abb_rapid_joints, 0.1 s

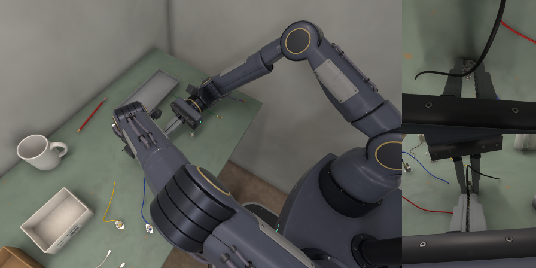R joints 14 72 9 71 64 56 41, 612 -16 904, 21 95 -24, 98 -21 0, 2. L joints -7 72 9 53 -31 62 111, 632 78 865, 0 -1 -100, -100 8 0, 15. Torso joints 571. Camera 359 269 1548, 21 -47 -86, -84 -53 8
T_ROB_R: MoveAbsJ [14.3,72.2,9.1,71.2,63.8,55.9,40.6], vmax, fine, tool0;
T_ROB_R: g_MoveTo 2.0;
T_ROB_L: MoveAbsJ [-6.6,71.9,8.5,53.1,-31.4,62.2,111.5], vmax, fine, tool0;
T_ROB_L: g_MoveTo 14.9;
Set_torso [571.3];

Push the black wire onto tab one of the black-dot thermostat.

T_ROB_R: MoveAbsJ [13.7,72.9,9.2,70.6,63.9,55.4,40.6], vmax, fine, tool0;
T_ROB_R: g_MoveTo 0.0;
T_ROB_L: MoveAbsJ [-6.5,72.0,8.5,53.1,-31.4,62.0,111.5], vmax, fine, tool0;
T_ROB_L: g_MoveTo 25.9;
